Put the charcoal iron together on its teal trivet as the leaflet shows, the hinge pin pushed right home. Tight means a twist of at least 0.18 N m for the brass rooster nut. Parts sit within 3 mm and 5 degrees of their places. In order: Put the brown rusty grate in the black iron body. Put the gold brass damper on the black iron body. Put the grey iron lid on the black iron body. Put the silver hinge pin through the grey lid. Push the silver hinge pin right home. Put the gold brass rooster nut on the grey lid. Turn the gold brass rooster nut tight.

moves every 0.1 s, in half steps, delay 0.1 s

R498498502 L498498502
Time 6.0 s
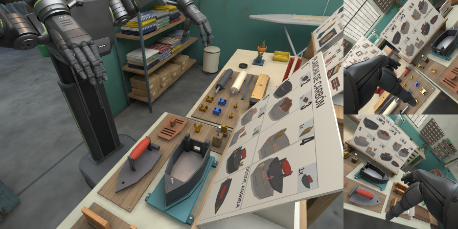C538 R452544350500600500575500434080t513490603i518589604m503590605r489590602l476588586e358503358 L520553426500600500425500566081t513510603i518411604m503410605r489410602l476412586e504509518

B502496503
B506486509
B511474518
B517462527
B521453533
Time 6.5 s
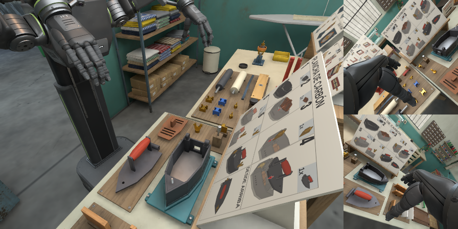C538 R455544344500600500578500438080t513490603i518589604m503590605r489590602l476588586e361504345 L519553423500600500422500562081t513510603i518411604m503410605r489410602l476412586e499509512

B524447536
R498500500 B525446538
B524447537
B521453534
B518461528
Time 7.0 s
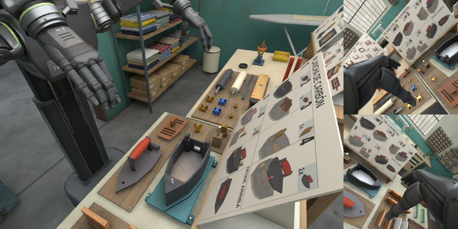C538 R464545325500600501585500448080t513490603i518589604m503590605r489590602l476588586e369503319 L517553411500600500414500552081t513510603i518411604m503410605r489410602l476412586e487509500

B513472520
L500500508 B506484511
hold
hold
hold
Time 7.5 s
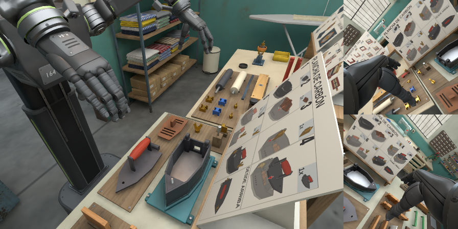C538 R468544319500600500588500453080t513490603i518589604m503590605r489590602l476588586e375503305 L517552408500600500412500547081t513510603i518411604m503410605r489410602l476412586e481509494

hold
hold
hold
hold
hold
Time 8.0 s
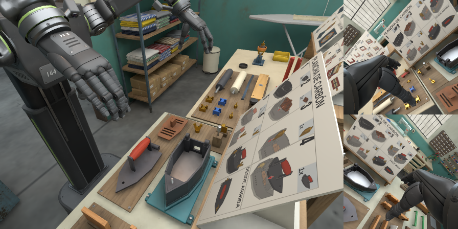C538 R468545318500600500588500452080t513490603i518589604m503590605r489590602l476588586e375503305 L517553407500600500412500547081t513510603i518411604m503410605r489410602l476412586e481509493

hold
Li499500500m500506500r500501500
Li498500500m500528495r500517501l501507503
Li496500500m501547477r501544490l503531505
Li496500500m502543464r502553464l506551488
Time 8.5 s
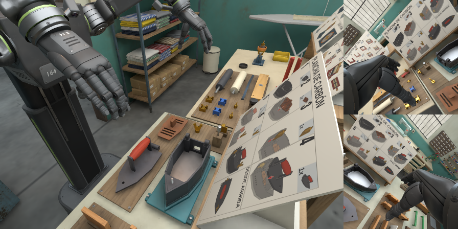C538 R468544319500600500588500452080t513490603i518589604m503590605r489590602l476588586e375503305 L517553407500600500412500547078t513510603i516411604m503430603r490421603l477417588e481509493

Lm503523467r502536457l505545464
Lr501512466l505522461
Lm500502493
Lm500501495
R496504500 L496504500t500498501i500503501r500500498l500500498
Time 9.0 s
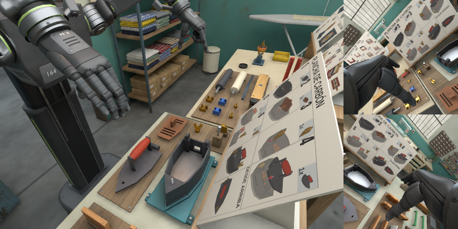C538 R468544319500600500588500452080t513490603i518589604m503590605r489590602l476588586e375503305 L517553407500600500412500547060t513511603i513412604m505463565r491466557l482467552e481509493

R480532503 L484532494t500492501i500508501l500500499
R462564503 L470564489t500489501i500512501
R446592504 L453590481500502500500t500488501i500510500
R438608502 L443604478e519524475
R434614504 L437612476500504500500i500507499e523526467
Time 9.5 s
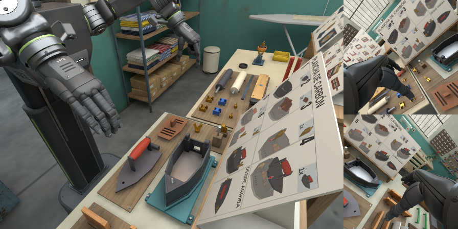C538 R461556319500600500588500452080t513490603i518589604m503590605r489590602l476588586e371508302 L511564405500600500412500548041t513498606i513426606m505464562r491466556l482467550e483511492

R432616504500502500500e455570477 L437614476t500497498i500510499e525532459
R436608506e457570481 L443616480498504500500t500493499i500511500e527542455
R446596506e464566487 L451620481t500490500i500505500e529552453
R464562503e478544493 L464624487t500489500i500504500e527560455
R482528503 L474626491500502500500t500497500i500505499e525568457
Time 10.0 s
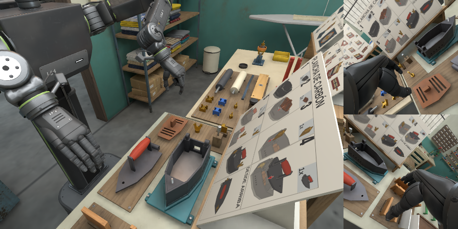C538 R448582319500600500588500452080t513490603i518589604m503590605r489590602l476588586e359525297 L499594399500600500413500550024t513487605i513437605m505464562r491466556l482467550e490522481

L484620496t501487497i502517496m500500498r500500498l500500498e519570461
L490604500t500498500i500501500m500499500r501500500l501500500e513566470
L494568502t500492499i500505500r500500499l500500499e507544482
Lt499502501i498492502m500500501r500500501l500500501e504518494
Li499495501
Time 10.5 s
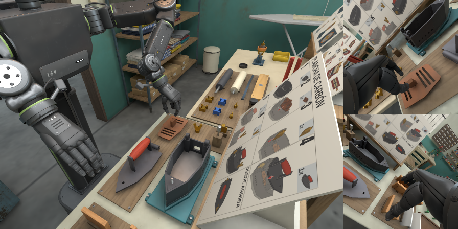C538 R447582320500600500588500452080t513490603i518589604m503590605r489590602l476588586e359526297 L497613399500600500414500550012t513479604i513445605m505463562r492467555l482467550e492533476

L498500502
hold
hold
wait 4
R498498502 L502520504500502500500t500497500i500503500
L504542504t500489498i501511498m500500499r500500499l501500498
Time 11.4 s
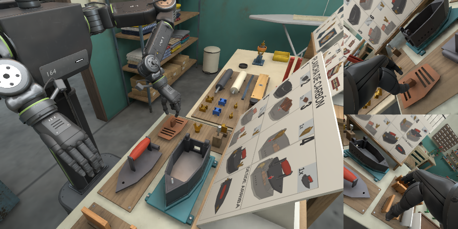C538 R447582320500600500588500452080t513490603i518589604m503590605r489590602l476588586e359526297 L496614399500600500414500550017t513481604i513440605m505463562r492467556l482467550e492533475

L504556502t500496499i500504499m499500500r500499500l501500500
L500554502t500501500i500499500
L498536502498500500500m500500501r500500501
hold
hold
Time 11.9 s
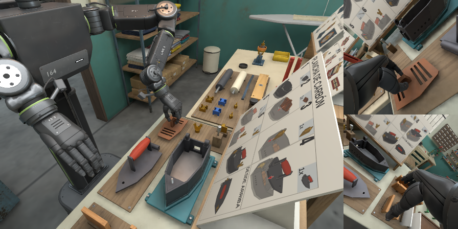C538 R447582319500600500588500452080t513490603i518589604m503590605r489590602l476588586e359526297 L497624399500600500414500551011t513477604i513444605m505464562r492466556l483467550e493540474

hold
hold
L500500500t500498500i500502500
L500502500t500496500i500504500
hold
Lt500496500i500504500
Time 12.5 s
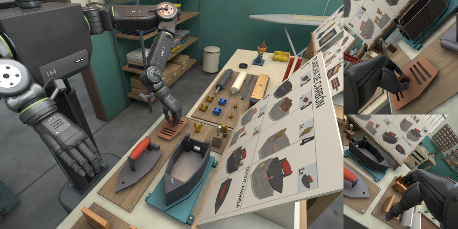C538 R447582320500600500588500452080t513490603i518589604m503590605r489590602l476588586e359526297 L497624399500600500414500551010t513477604i513445605m505464563r492466556l483467550e493541474

L498500500t500497500i500504500
Lt500497500i500504500
Lt500497500i501505500
Lt500497500i501505500
Lt500496499i500505498r500500499
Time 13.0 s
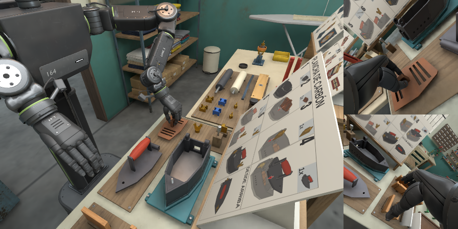C538 R447582320500600500588500452080t513490603i518589604m503590605r489590602l476588586e359526297 L497625398500600500414500551003t513473604i513450606m505464563r492466556l483467550e493541474

Lt501486495i502514494m500500498r500500498l500500498
Lt503477490i504522489m500500497r500500497
Lt503476489i505524488l500500498
Lt503475489i505524488m500500497r500500498l501500498
L500494502t503476489m500500497r500500498
L500472500r500500498l500500498
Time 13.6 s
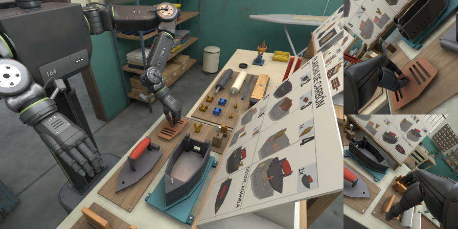C538 R447582320500600500588500452080t513490603i518589604m503590605r489590602l476588586e359526297 L497625398500600500414500551000t513470604i513452605m505463559r492466553l482467548e493541474

L500444496m500500497r500500498l500500498
L501414482
L505394464m500500497r500500498l500500498
L508394442502498500500
L512402424e498444440
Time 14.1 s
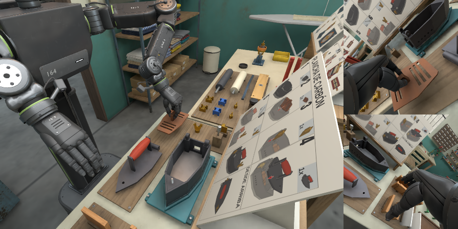C538 R447582320500600500588500452080t513490603i518589604m503590605r489590602l476588586e359526297 L498612396500600500414500551000t513470604i513452605m505463555r492467550l482467545e493534474

L513416410500498500500m500499498r500499498l500499499e496452420
L515428400e494462414
L517442391e489474404
L519454387
L519466383498498500500r499499499l500499499
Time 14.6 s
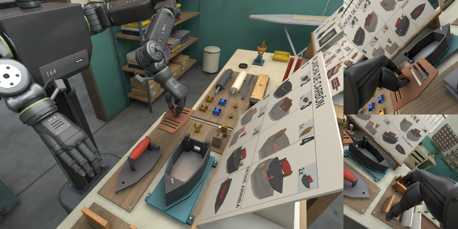C538 R447582319500600500588500452080t513490603i518589604m503590605r489590602l476588586e359526297 L501595375500600501413499550001t513470604i513452605m506462553r492466548l482466544e492524458

L519480381
L519500381498498498500
L519518387
L516536414e465542409
L510548444
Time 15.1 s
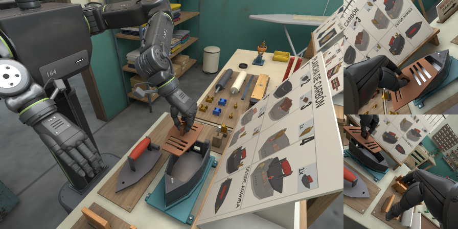C538 R447582319500600500588500452080t513490603i518589604m503590605r489590602l476588586e359526297 L506592348499600501413499549001t513470604i513452605m506462553r491465547l482465543e486528434

L505538474498498498500
hold
hold
L500500504498500498500
hold
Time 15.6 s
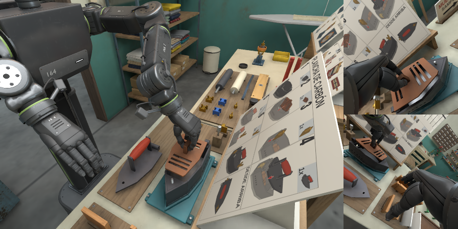C538 R447582319500600500588500452080t513490603i518589604m503590605r489590602l476588586e359526297 L507599340500600500412500548001t513470604i513452605m506462553r491465547l482465543e482534426

hold
L500508508496500498500
L502518512494500496500
L502528512
L502532508
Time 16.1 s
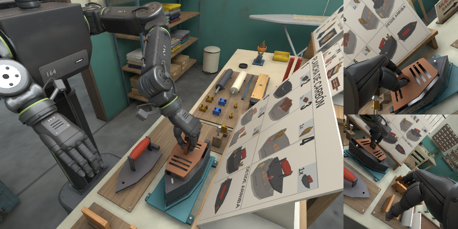C538 R447582319500600500588500452080t513490603i518589604m503590605r489590602l476588586e359526297 L508602341501600498413502548001t513470604i513452605m506462553r491465547l482465543e483536427

L500540504498500498500
L498548504
L498554504
L498554504e492534486
L498542504e492524486
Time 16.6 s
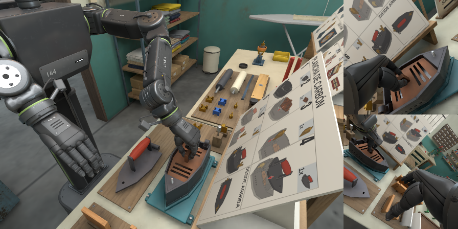C538 R447582319500600500588500452080t513490603i518589604m503590605r489590602l476588586e359526297 L508611342502600497413503548001t513470604i513452605m506462553r491465547l482465543e483541426

L498530504
L498514502
hold
hold
hold
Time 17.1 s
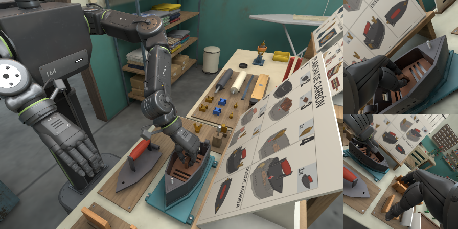C538 R447582319500600500588500452080t513490603i518589604m503590605r489590602l476588586e359526297 L508618342502600497413504548001t513470604i513452605m506462553r491465547l482465543e482545425

Lt503482493i504519492r500499500
Lt501494498i501507498
Lt500501500i500499500r500501500
Lt500501500i500499500r500501500
Lt500502500i500499500
Lt500502500i500498500
Lt500505500i499495500m500500501r500500501l500500501
Li499495499m500500502r500500503
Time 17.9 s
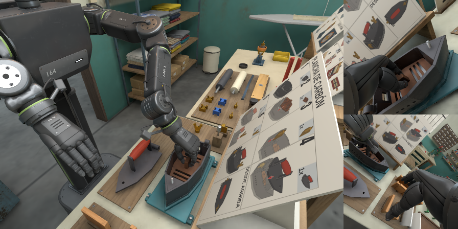C538 R447582319500600500588500452080t513490603i518589604m503590605r489590602l476588586e359526297 L508618341502600497413504548007t512474604i513448606m506462553r491465547l482465543e482545425

Lm500501506r500499504l500501503
L498498504i500498500m500503505r500501505l501503504
Lm500501505r500501503l501501505
Lm500500504r500500502
L498498504r500500502l500500502
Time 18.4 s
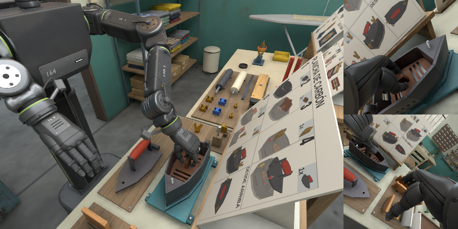C538 R447582319500600500588500452080t513490603i518589604m503590605r489590602l476588586e359526297 L508618342502600497413504548011t512477604i513443605m506464559r492466553l482467548e482545425

hold
Lm500499501r500500502l500500501
hold
L500482502t500503501i500498500r500500501
L500454502
L502430506i500498500
L506422512
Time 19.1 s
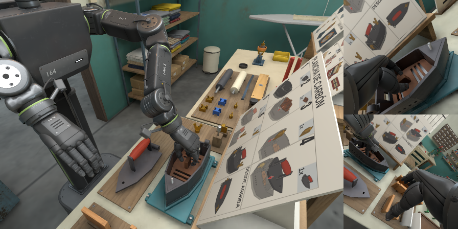C538 R447582319500600500588500452080t513490603i518589604m503590605r489590602l476588586e359526297 L508615342502600497413504548014t512480605i513442605m506463562r492466555l482467550e482543425

L521430531502500502500
L544444557e524458553
L564462582
L575478598502498502500
L579490602
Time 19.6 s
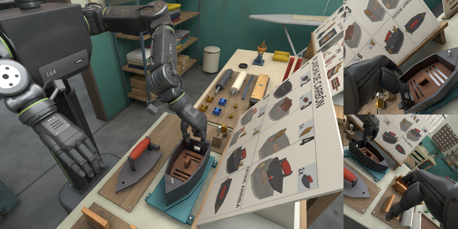C538 R447582319500600500588500452080t513490603i518589604m503590605r489590602l476588586e359526297 L515601350502600497413503548016t512480605i513441605m506463562r492466555l482467550e487534435

L579498602502498502500e522496579
L579506602e518500574
L579514602502500502500e514506570
L579526602e510514566
L577534600502498502500
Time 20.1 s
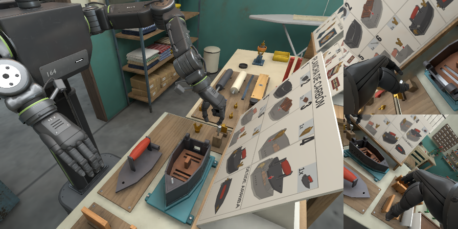C538 R447582319500600500588500452080t513490603i518589604m503590605r489590602l476588586e359526297 L533601372501600499412501548016t512480605i513441605m506463562r492466555l482467550e492533454

L567544588
L550556567
L531552543502500500500
L517530522
L504510510
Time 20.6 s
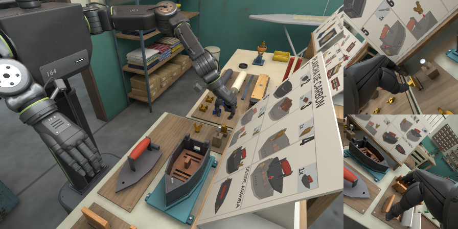C538 R447582320500600500588500452080t513490603i518589604m503590605r489590602l476588586e359526297 L546612389499600500412499547016t512480605i513441605m506463562r492466555l482467550e493539463

hold
hold
hold
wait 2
L498498498
hold
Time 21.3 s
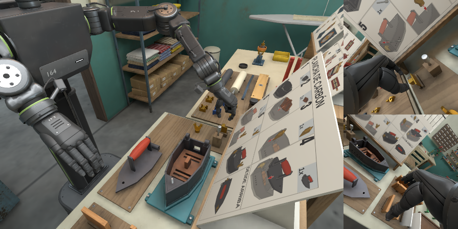C538 R447582320500600500588500452080t513490603i518589604m503590605r489590602l476588586e359526297 L547613390500600500412500547016t512480605i513441605m506463562r492466555l482467550e493540463

hold
L498500502
hold
hold
L500518502t501497500i500501500
L502538502498502498500t501498500i500502500
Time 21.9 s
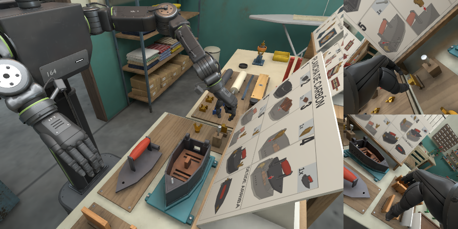C538 R447582320500600500588500452080t513490603i518589604m503590605r489590602l476588586e359526297 L547613390500600500412500547016t512480605i513441605m506463562r492466555l482467550e493540463

L502550502498504498500
L500548502
L498532502
L498514502500500500500e500508488
L498502502e500500492
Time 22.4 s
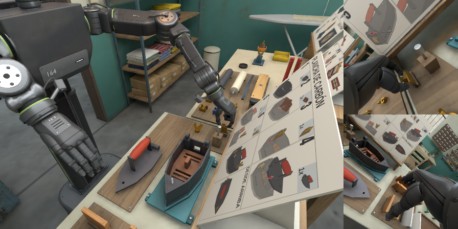C538 R447582320500600500588500452080t513490603i518589604m503590605r489590602l476588586e359526297 L548623390500600500413500549013t513478605i513443605m506463562r492466555l482467550e493546461

Le500494492
hold
hold
hold
Lt500496500i500503500
Lt500494500i500505500
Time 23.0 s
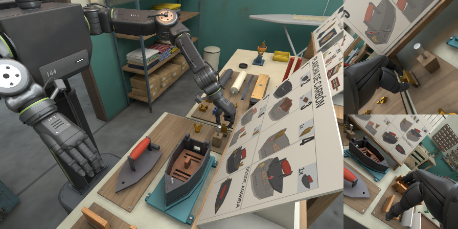C538 R447582320500600500588500452080t513490603i518589604m503590605r489590602l476588586e359526297 L548623390500600500413500549013t513478605i513443605m506463562r492466555l482467550e493545460

Lt500494500i500505500
Lt500494500i501506500
Lt500494500i501506500
Lt500494500i501506500
Lt500494498i500505498
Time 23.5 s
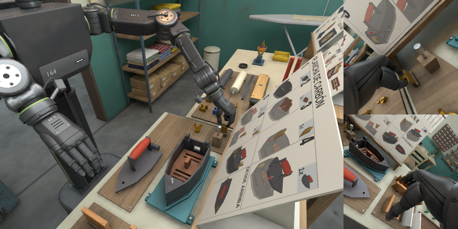C538 R447582320500600500588500452080t513490603i518589604m503590605r489590602l476588586e359526297 L548623390500600500413500549003t513472605i513449606m506463562r492466555l482467550e493545460

Lt501486494i502513494m500500498r500500498l500500498
Lt502478490i504521490m500500497
Lt502477490i504521490r500500497l501500498
Li504521490m500500497l501499498
Lr500500498
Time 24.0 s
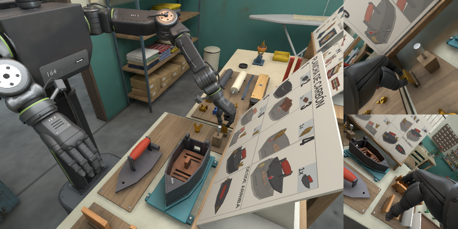C538 R447582320500600500588500452080t513490603i518589604m503590605r489590602l476588586e359526297 L548623390500600500413500549000t513470605i513451605m506463559r492466553l482467548e493545460

Lm500500497r500500498l500500498
L500486502r500500498l500500498
L500462500
L494430498m500500498r500500498l500500498
L486404492
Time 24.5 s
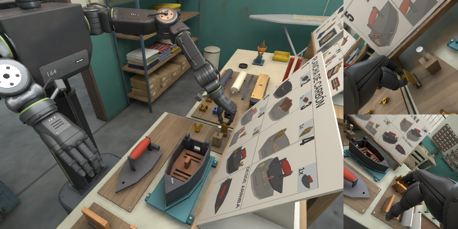C538 R447582319500600500588500452080t513490603i518589604m503590605r489590602l476588586e359526297 L548619390500600500413500549000t513470605i514451605m506463556r492466550l482466545e493544461

L471392479
L453392461502500500500t504478490m500500498r500499499l500499499e498440492
L434408446e495442476
L418430430
L410460421
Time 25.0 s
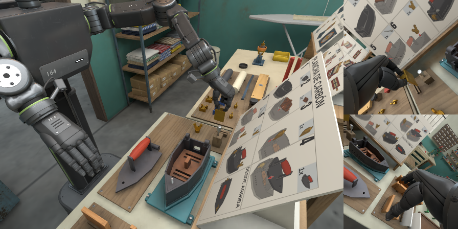C538 R447582320500600500588500452080t513490603i518589604m503590605r489590602l476588586e359526297 L539598382501600500412501548000t513469604i514451605m506463553r492465548l482465543e493531462

L406492417m500499500r500499499
L418524424e490506430
L436550442
L461548463
L479530483
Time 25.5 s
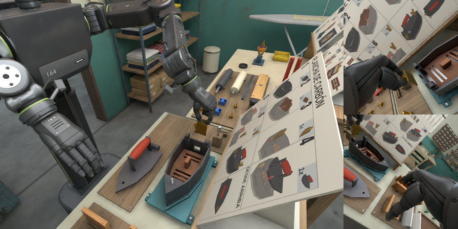C538 R447582319500600500588500452080t513490603i518589604m503590605r489590602l476588586e359526297 L522600366500600501412500548000t513469604i514451605m506462553r492464547l482465543e491530449

hold
hold
hold
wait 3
L500498504
hold
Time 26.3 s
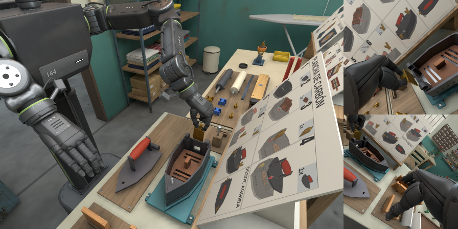C538 R447582319500600500588500452080t513490603i518589604m503590605r489590602l476588586e359526297 L520603364500600500413500549000t513469604i514451605m506462553r492464547l482465543e491532447

L500498504500498500500
hold
hold
hold
L496506500498498498500
L494512496496494496500
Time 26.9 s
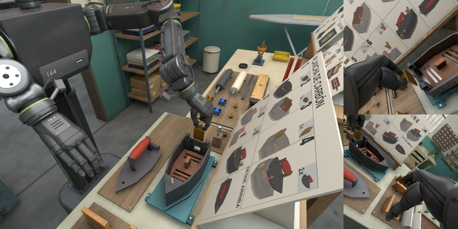C538 R447582319500600500588500452080t513490603i518589604m503590605r489590602l476588586e359526297 L520603364500600501412500548000t513469604i514451605m506462553r492464547l482465543e491532447

L492518496496494494500
L494520498498494496500
L496524500
L498526502
L498532502
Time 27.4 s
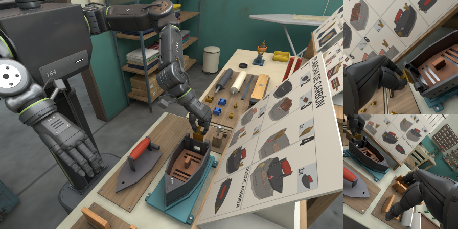C538 R447582319500600500588500452080t513490603i518589604m503590605r489590602l476588586e359526297 L520607363503600499410503544000t513469604i514451605m506462553r492464547l482465543e490535445

L498534504
L500532504
L498528504t505478491r499499499
L498518502
L498508502
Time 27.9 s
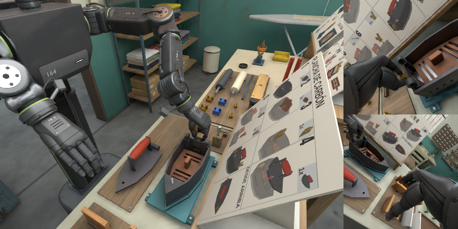C538 R447582319500600500588500452080t513490603i518589604m503590605r489590602l476588586e359526297 L520615363503600499410503544000t514469604i514451605m506462553r491464547l482465543e490539444

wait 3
Lt502489496i502511496
L498500502t500499500i500500501
Lt500501500i500499500
Lt500502500i499499500
Li500499499
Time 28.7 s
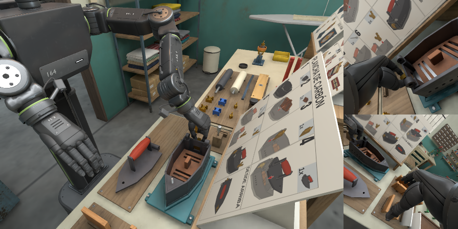C538 R447582319500600500588500452080t513490603i518589604m503590605r489590602l476588586e359526297 L519615363503600499410503544003t513471605i514449606m506462553r491464547l482465543e490540443

L500498502t501502500i500498500
Lt500507500i499495500m500502503r500501503l500500501
R500498506t500501501i500499501m500498500r500498500l500499501 L500494502t500504500i499498500m500501505l501502502
R511506524t500507501i500493501m500493500r500493500l500495503 L500470504t499507500i499494500l501502504e500476502
R527518549500498500500t500511501i500488501m500488500r500488500l500491504 L504440508500504500500t500510500i500490500m499500504r501502503l500501503
